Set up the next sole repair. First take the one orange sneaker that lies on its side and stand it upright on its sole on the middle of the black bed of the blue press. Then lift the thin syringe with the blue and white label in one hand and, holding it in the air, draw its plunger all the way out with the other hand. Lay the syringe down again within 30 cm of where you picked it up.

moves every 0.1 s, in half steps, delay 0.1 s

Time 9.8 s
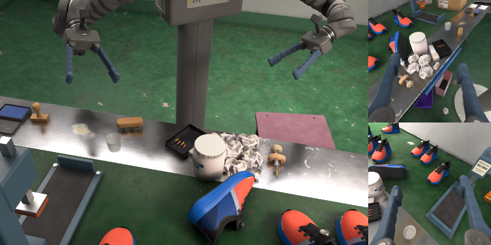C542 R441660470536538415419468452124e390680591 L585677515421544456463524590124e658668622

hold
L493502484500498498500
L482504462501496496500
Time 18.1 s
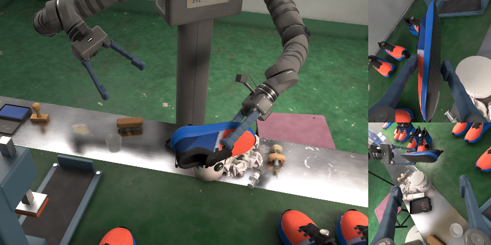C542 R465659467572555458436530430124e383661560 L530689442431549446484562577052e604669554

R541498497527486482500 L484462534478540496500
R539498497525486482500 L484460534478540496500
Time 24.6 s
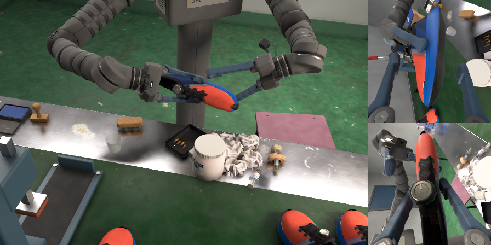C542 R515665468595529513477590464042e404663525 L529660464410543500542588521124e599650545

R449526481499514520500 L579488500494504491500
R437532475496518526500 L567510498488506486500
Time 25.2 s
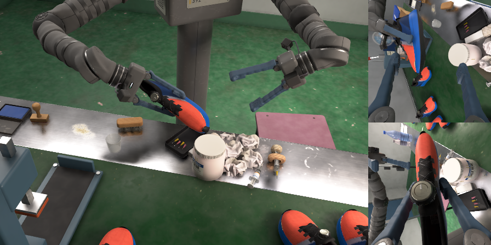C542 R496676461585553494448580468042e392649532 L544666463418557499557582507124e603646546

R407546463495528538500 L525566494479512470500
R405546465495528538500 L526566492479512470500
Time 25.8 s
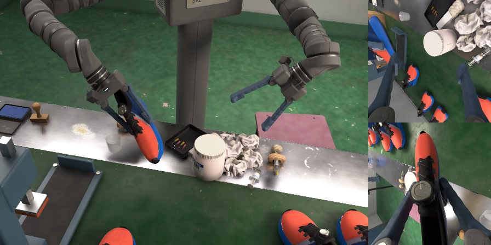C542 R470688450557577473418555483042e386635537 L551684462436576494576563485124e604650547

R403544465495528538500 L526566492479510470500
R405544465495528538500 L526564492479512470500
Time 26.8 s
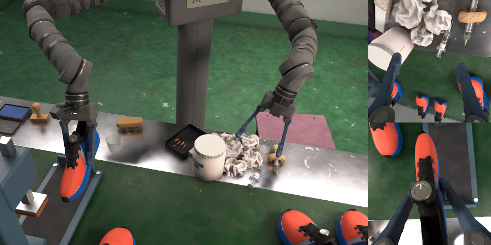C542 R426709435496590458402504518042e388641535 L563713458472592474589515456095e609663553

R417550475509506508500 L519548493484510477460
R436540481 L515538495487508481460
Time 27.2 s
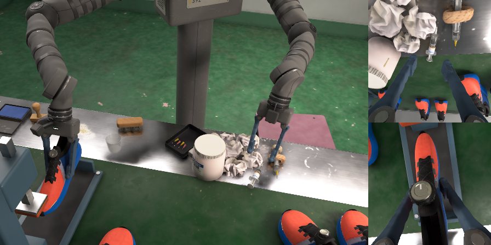C542 R413717431492592462402500521042e390644533 L566720457481593467587500451039e610667556

R496500499
hold
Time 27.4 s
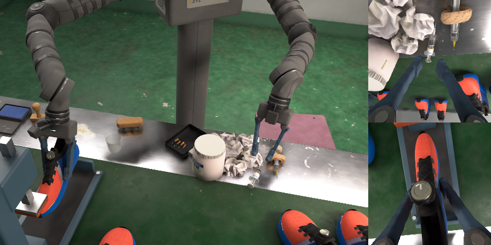C542 R413717431492592462402500521042e390645533 L566720457482592467587500452030e610667556

hold
hold
hold
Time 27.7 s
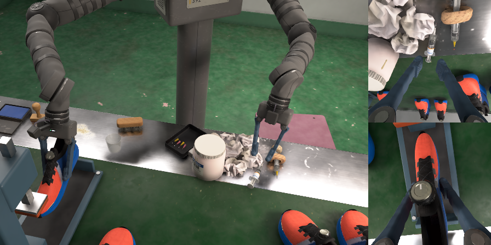C542 R413717431492592462402500521042e390645533 L566720457481592467588500452030e610667556

hold
hold
R502498500
hold
hold
R500498500
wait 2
R497504491498502498500
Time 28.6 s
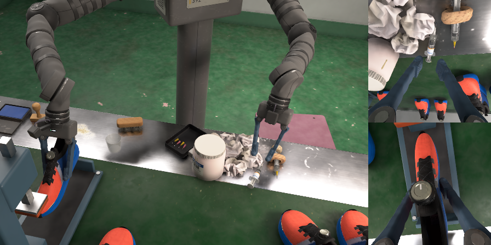C542 R413717431492592462402500521042e390645533 L566720457481592467588500452030e610667556

R497512481
R495520473494502497500
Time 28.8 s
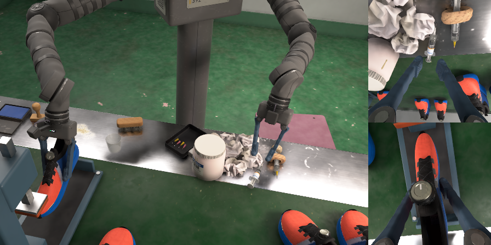C542 R413718429493592462402501521042e391646533 L566720457481592467588500452030e610667556

R495526471492502497500
R494530475490502498500
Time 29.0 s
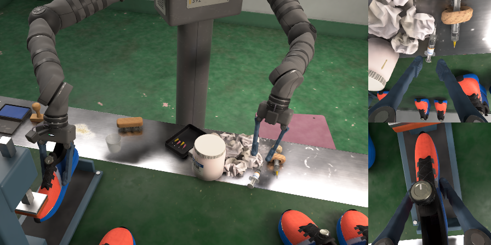C542 R412720427493591460402502522042e392648532 L566720457481592467588500452030e610667556

R496532479488500498500
R497534485486500502500
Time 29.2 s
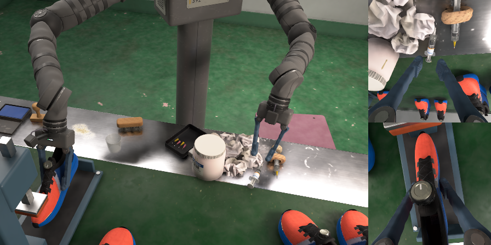C542 R412722425494590458403504522042e393649532 L566720457481592467588500452030e610667556

R498532489483500503500
R501528494485500503500
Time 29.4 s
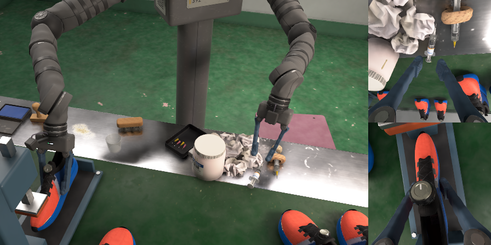C542 R412726423493588453403504522042e393652533 L566720457481592467588500452030e610667556

R501522496487500502500
R498514498
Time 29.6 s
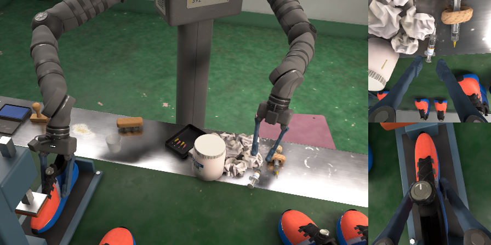C542 R412729423492586449403504522042e392652534 L566720457481592467588500452030e610667556

hold
hold
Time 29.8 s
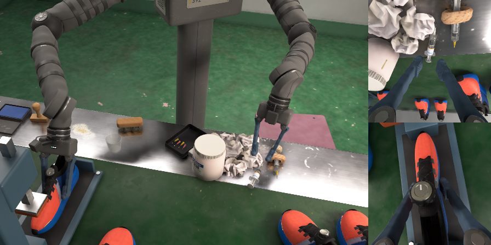C542 R412729423493585447402505522042e392653534 L566720457481592467588500452030e610667556

R500502500
hold
R500502500500500502540
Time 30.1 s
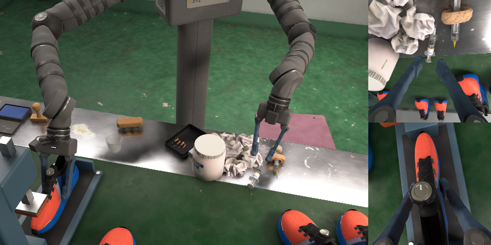C542 R412729423493585447402505522042e392653534 L566720457481592467588500452030e610667556

R500502500500500502540
R500502500500500500540
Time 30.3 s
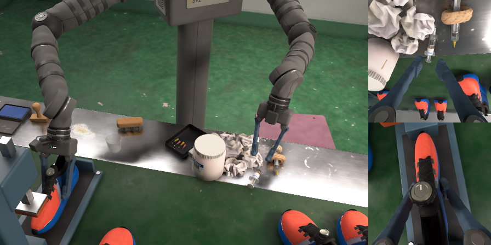C542 R412729423492584447402505522042e392653534 L566720457481592467588500452030e610667556

R500502500502500500540
R500502500502500500540
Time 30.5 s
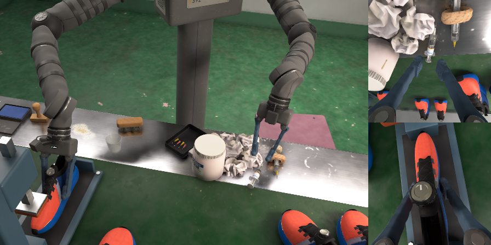C542 R411729423492585447402505522058e392653534 L566720457481592467588500452030e610667556

R500500500500500500540
R500500500500500500522
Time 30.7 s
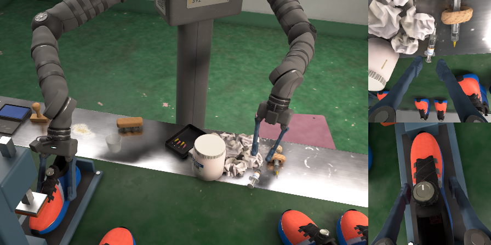C542 R412729423492585448402504521082e392653534 L566720457481592467588500452030e610667556

hold
hold
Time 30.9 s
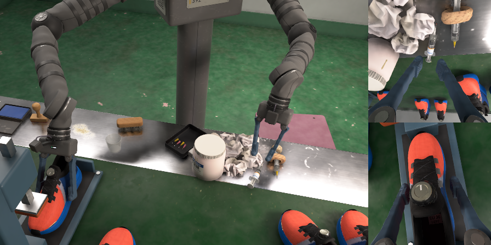C542 R412729423492585447402504521104e392653534 L566720457481592467588500452030e610667556

hold
R500496502
R502480513
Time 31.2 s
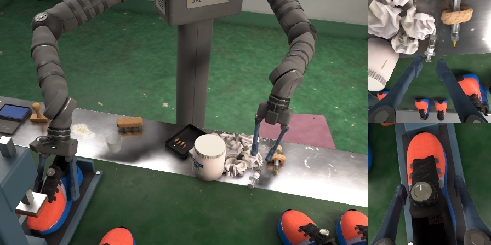C542 R412729423492585448402504521104e392653534 L566720457481592467588500452030e610667556

R504458525
R505436540
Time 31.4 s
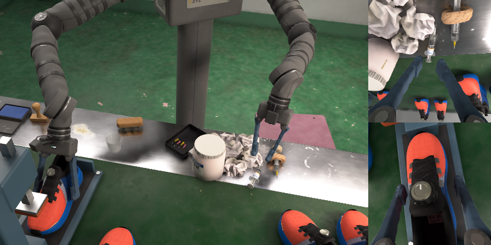C542 R412727424492585447402505521104e390649535 L566720457481592467588500452030e610667556

R506422548
R507414554
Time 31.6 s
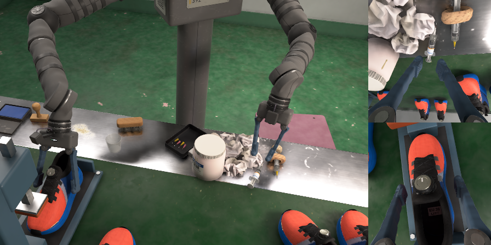C542 R412721428492585447402504522104e387642538 L566720457481592467588500452030e610667556

R509412554
R508420548
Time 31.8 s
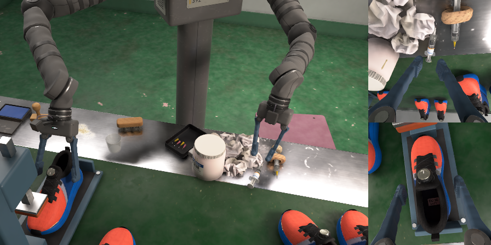C542 R413713433492584447402504522104e384631540 L566720457481592467588500452030e610667556

R507436540
R504460525
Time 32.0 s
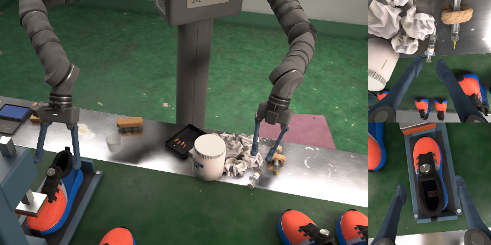C542 R414706437492584447402504521104e383622542 L566720457481592467588500452030e610667556

hold
hold
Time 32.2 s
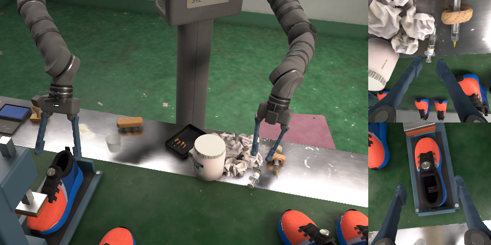C542 R414703439492585447402504522104e383619543 L566720457481592467588500452030e610667556

hold
hold
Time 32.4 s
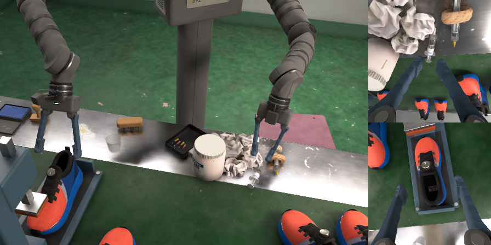C542 R414703439492585448402504521104e383619543 L566720457481592467588500452030e610667556

hold
hold
R500502500
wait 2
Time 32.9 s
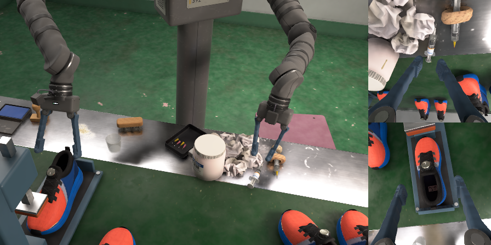C542 R414703439492585448402504521104e383619543 L566720457481592467588500452030e610667556

hold
L501514496
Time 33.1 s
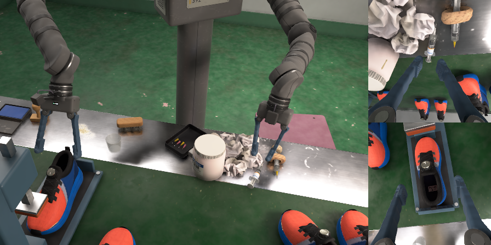C542 R414703439492585448402504521104e383619543 L566720457481592467588500452030e610667556

L499528492
L498546489
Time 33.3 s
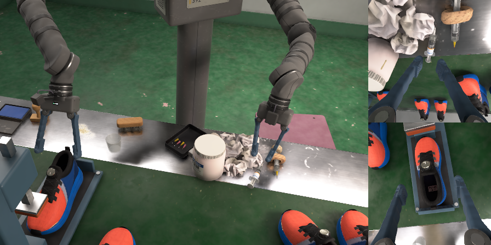C542 R414703439492585448402504521104e383619543 L566722456481592467588500452030e609668556

L496554489
L496556489
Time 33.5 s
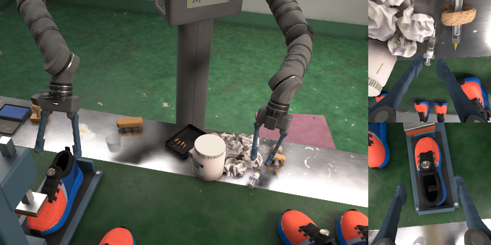C542 R414703439492585448402504521104e383619543 L566727455481593467588500452030e607669555

L494554489
L496546489
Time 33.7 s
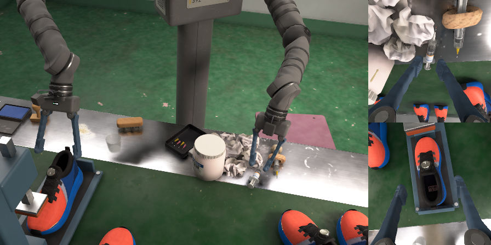C542 R414703439492585448402504521104e383619543 L565732454481593467587500452030e604670555

L495538493
L499528494500500498500
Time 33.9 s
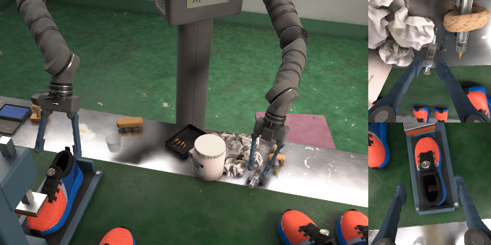C542 R414703439492585448402504521104e383619543 L565736453481593467587500452030e602671555

L499520496
L499512496
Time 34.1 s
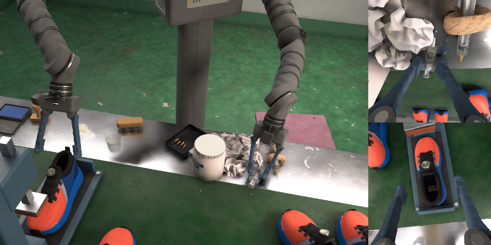C542 R414703439492585448402504521104e383619543 L565738453482593467587500451030e600671554

hold
L500502500
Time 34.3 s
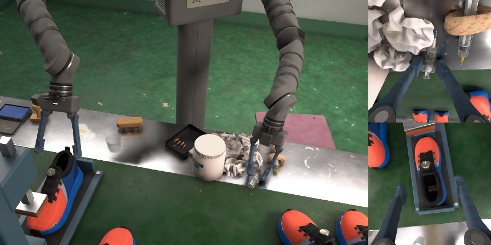C542 R414703439492585448402504521104e383619543 L564739453482593467587500451030e600671554

hold
L500500500500500500470
